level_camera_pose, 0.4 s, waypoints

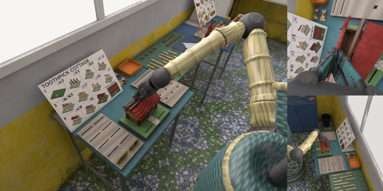R -8 728 695, -44 84 33, 67 55 -50, 3. Camera 890, 2 72 69, 100 -3 0
R498682424456584533567555450003

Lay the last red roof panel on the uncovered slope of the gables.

R498683424456584533567555450000
